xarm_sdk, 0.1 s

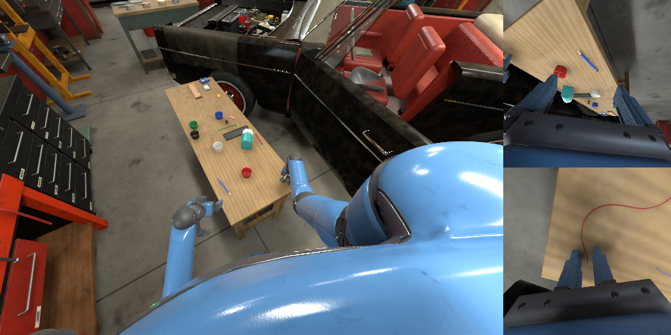R 500 -418 12, 0 0 -100, 78 63 0, 22. L 442 48 210, 51 -31 -80, 46 88 -5, 94. Base. Camera 96 -24 931, 52 -20 -83, -36 -93 0
right.set_servo_cartesian([500.3, -418.2, 12.0, 180.0, 0.1, 129.1])
right.set_gripper_position(201)
left.set_servo_cartesian([442.5, 47.8, 210.3, -176.6, 36.8, 154.3])
left.set_gripper_position(850)
base.move(0.0, 0.0, 0.0)

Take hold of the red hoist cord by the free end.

right.set_servo_cartesian([500.4, -418.2, 9.7, 179.9, 0.1, 129.1])
right.set_gripper_position(2)
left.set_servo_cartesian([443.0, 47.3, 210.1, -176.6, 36.7, 154.3])
base.move(0.1, -0.2, 0.0)
